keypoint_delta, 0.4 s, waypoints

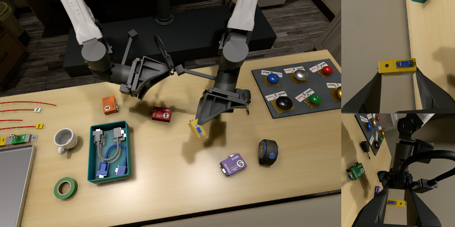R -32 413 369, 97 13 -21, 5 -95 -31, 33. L 49 461 227, -29 35 -89, -6 92 38, 64. Camera 609, -5 87 48, 100 6 0

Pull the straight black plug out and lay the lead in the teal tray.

R498497506504485516504503523 L509504492526495492526513499
